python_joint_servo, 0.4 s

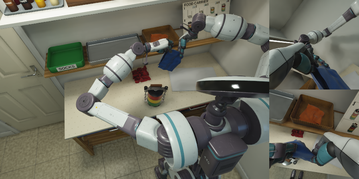R joints 126 49 -98 108 102 -83 78, 618 -127 1254, -45 29 -85, 84 -20 -51, 0, tips 20 42 154, 30 60 154, 5 64 156. L joints 89 49 -63 112 134 -33 -59, 618 -36 1317, 20 -72 -66, 11 69 -71, 0, tips 15 -50 153, 33 -56 153, 5 -67 157. Torso joints 531. Base. Camera -142 396 2036, 57 -13 -81, -25 -97 -2
right.servo_j([2.206, 0.848, -1.711, 1.883, 1.778, -1.455, 1.358])
right.gripper.move(0.000)
right.move_thumb(0.020, 0.042, 0.154)
right.move_index(0.030, 0.060, 0.154)
right.move_middle(0.005, 0.064, 0.156)
left.servo_j([1.545, 0.858, -1.105, 1.958, 2.340, -0.580, -1.035])
left.gripper.move(0.000)
left.move_thumb(0.015, -0.050, 0.153)
left.move_index(0.033, -0.056, 0.153)
left.move_middle(0.005, -0.067, 0.157)
torso.move(0.531)
base.move(0.000, 0.000, 0.000)

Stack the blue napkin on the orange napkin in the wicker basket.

right.servo_j([2.247, 0.866, -1.713, 1.975, 1.625, -1.435, 1.408])
right.move_thumb(0.024, 0.074, 0.142)
right.move_index(0.028, 0.043, 0.146)
right.move_middle(0.006, 0.054, 0.150)
left.servo_j([1.644, 0.890, -1.211, 1.995, 2.239, -0.494, -0.848])
left.move_thumb(0.024, -0.078, 0.142)
left.move_index(0.029, -0.044, 0.147)
left.move_middle(0.007, -0.053, 0.150)
